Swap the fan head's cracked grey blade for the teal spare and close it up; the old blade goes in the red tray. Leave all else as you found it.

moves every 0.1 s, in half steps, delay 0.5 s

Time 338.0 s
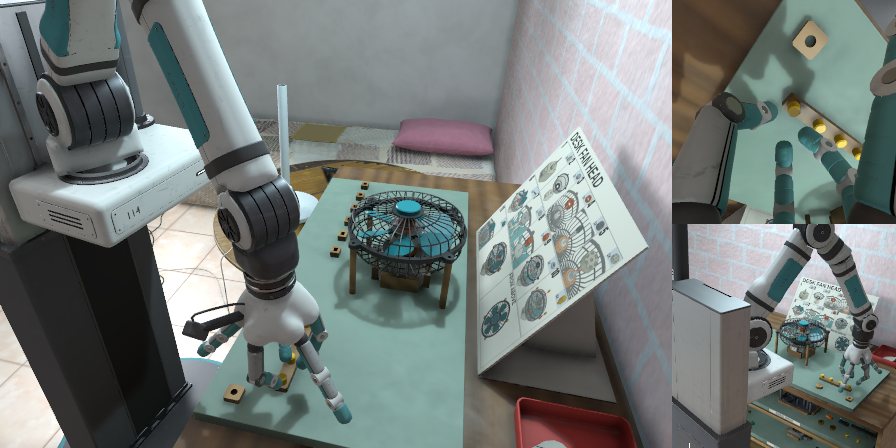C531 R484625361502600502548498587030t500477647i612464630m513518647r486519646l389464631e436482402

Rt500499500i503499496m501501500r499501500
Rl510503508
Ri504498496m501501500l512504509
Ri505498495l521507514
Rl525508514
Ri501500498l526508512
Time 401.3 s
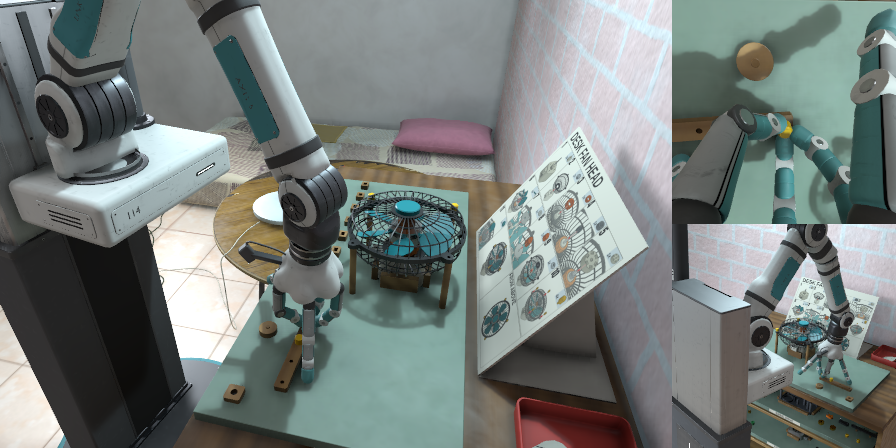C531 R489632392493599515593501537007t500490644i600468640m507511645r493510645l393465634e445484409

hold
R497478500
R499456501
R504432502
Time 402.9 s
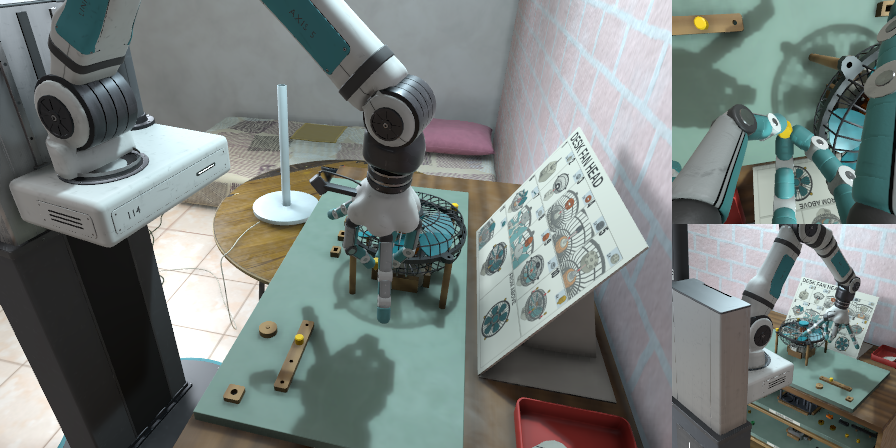C531 R522603397495598518595500531007t500490644i609465633m507511645r493510645l389464631e447484416

R521528502500502497500
R503522500
hold
hold
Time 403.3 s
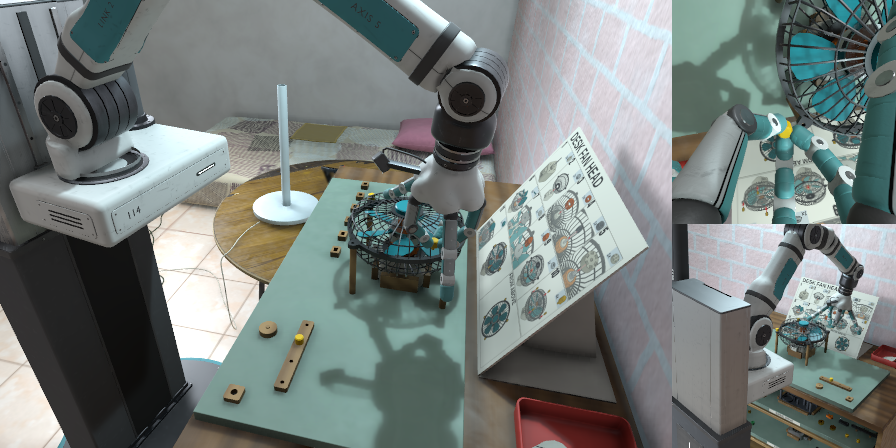C531 R544598400496598520596498527007t500490644i609465633m507511645r493510645l389464631e458492416

hold
hold
hold
R497498497
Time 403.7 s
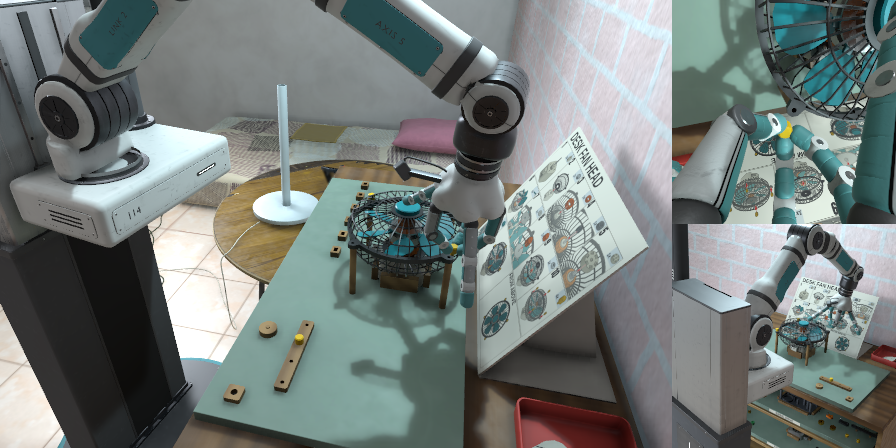C531 R547602401497598520597497526007t500490644i609465632m507511645r493510645l389464631e461495415

hold
R496498498
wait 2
R498504507
R498510515501500501500
R499512520
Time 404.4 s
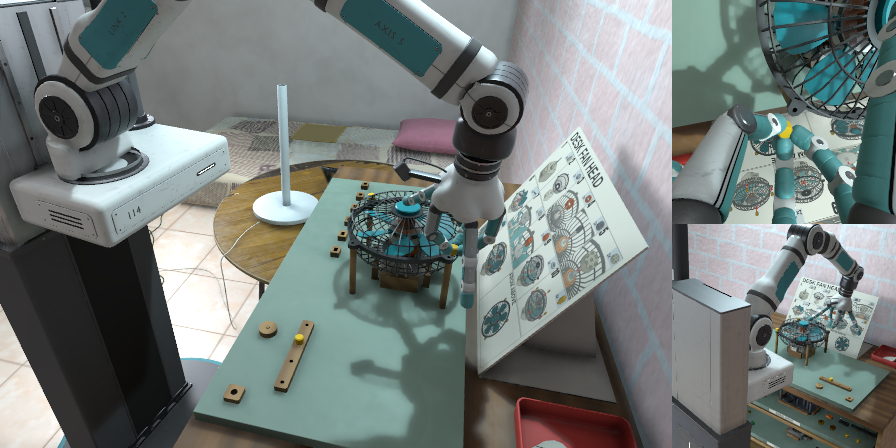C531 R547602401498598520596497526007t500490644i609465632m507511645r493510645l389464631e461495415

R499510517
R497506508
R496502501
R499502499
R499502499
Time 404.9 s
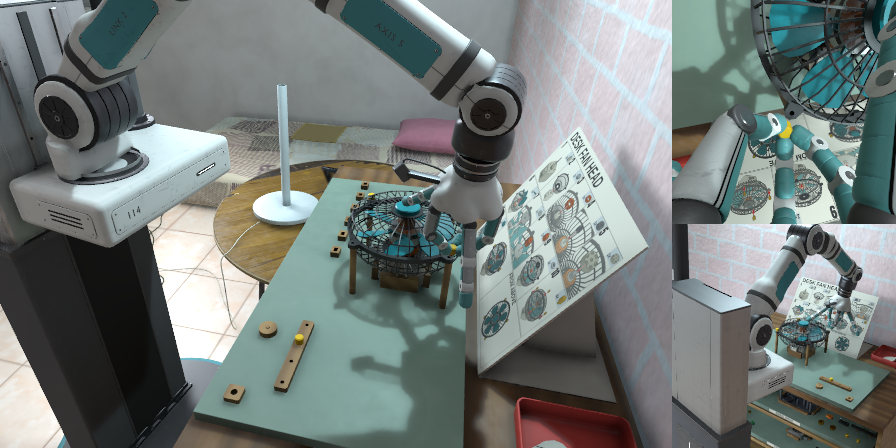C531 R547604403497598520597498526007t500490644i610465632m507511645r493510645l389464631e462496416

R497502500
R497504500
hold
hold
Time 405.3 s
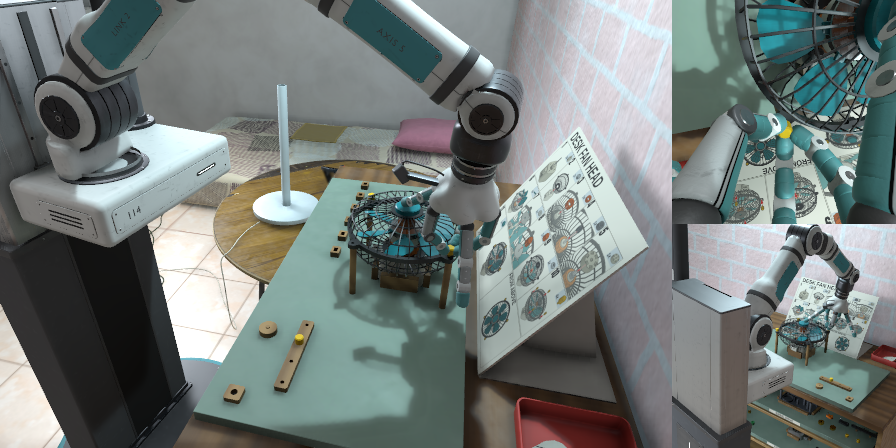C531 R547606405497598520597498526007t500490644i610465632m507511645r493510645l389464631e462496416

R497504500
R496506501
R494510503
R494512503
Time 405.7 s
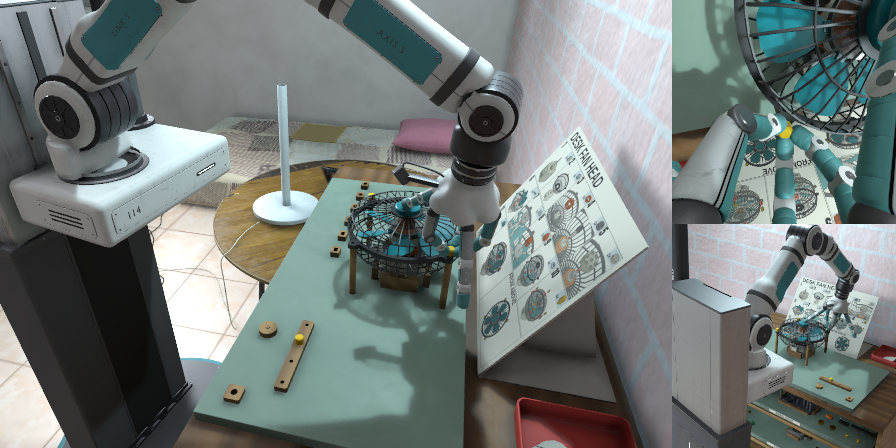C531 R547606405497598520597498526007t500490644i610465632m507511645r493510645l389464631e462496416

R493516504
R493518504
R493522504i506498494l501500501
R493526504
Ri504498495
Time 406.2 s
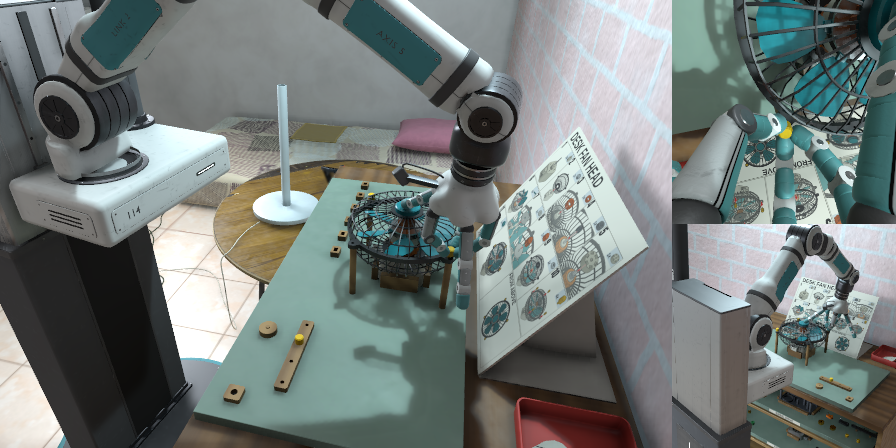C531 R547606405497598520597497526007t500490644i610464632m507511645r493510645l389464631e463496416

R493522507
hold
Ri502499497
R494514503
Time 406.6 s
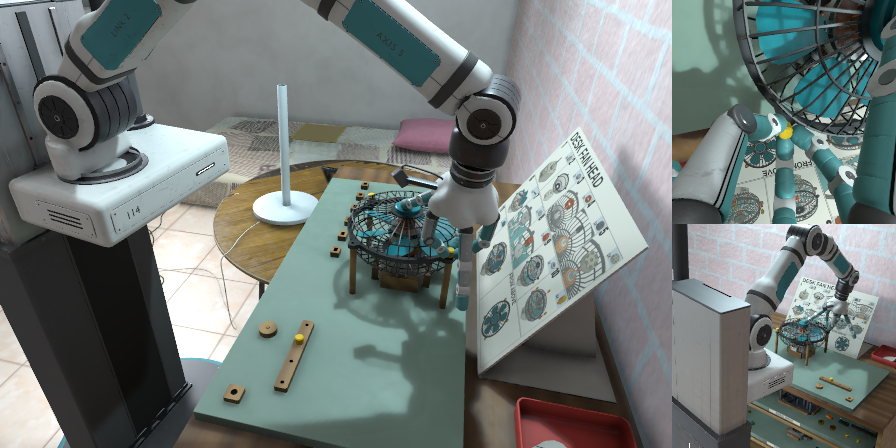C531 R547607405498598521597497526007t500490644i613464629m507511645r494510645l389464631e463496416

R496508501
R496502498
R496496498
R496494501
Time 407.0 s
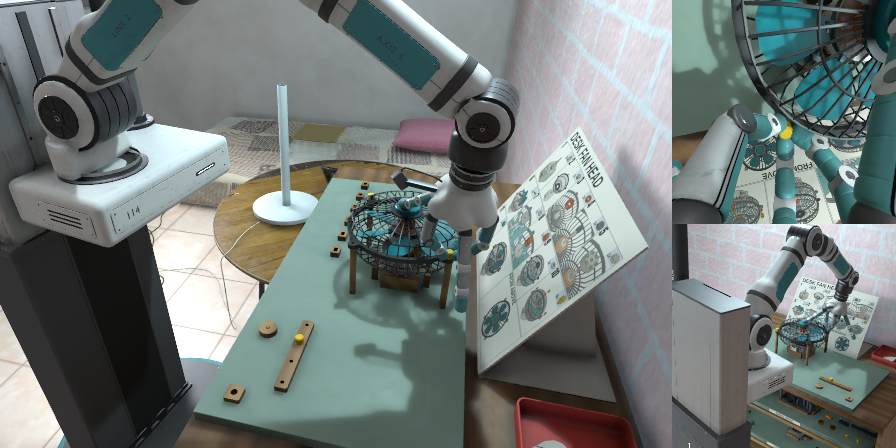C531 R547608405497598521597497526007t500490644i614463627m508510645r494510645l390465632e463497416

R496494501500500500500
hold
R496494498
hold
Rt500528477i504499496m483475478r517476478
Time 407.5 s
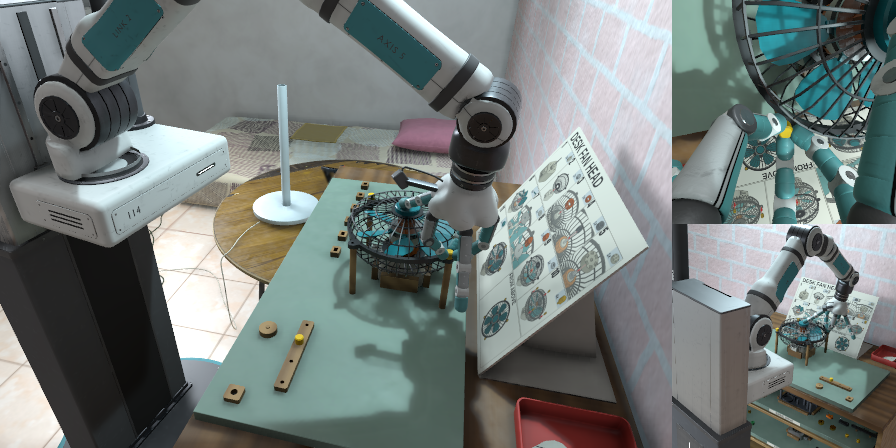C531 R547608405497598521597498526007t500490644i614463628m508510645r494510645l390465632e463496416

Rt500511494i501500499m494491494r506491494
Rt500499500i500499500m499500500r500499500
Ri499500501m500500499r500500499
Rt500500499i499500501m500500499r500500499
Rt500500499m500500499r500500499
